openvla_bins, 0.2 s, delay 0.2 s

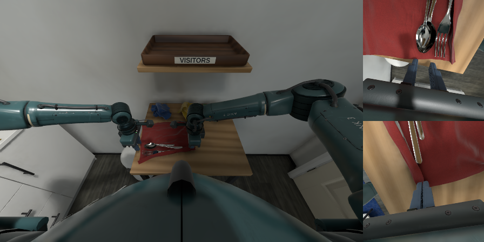R 50 115 580, 0 67 75, -3 -75 67, 2. L -206 114 571, 1 67 74, 0 74 -67, 25. Base. Head 0 48. Camera 537, 0 -67 -74

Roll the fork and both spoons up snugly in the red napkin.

128 128 128 128 128 128 6 129 134 132 128 128 128 59 128 128 128 128 128
